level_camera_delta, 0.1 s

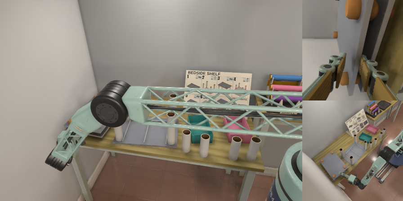R -472 798 981, -6 27 96, -9 96 -27, 32. Base. Camera 876, -3 54 84, 100 5 0

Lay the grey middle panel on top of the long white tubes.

R499494497517500495500 B500500500
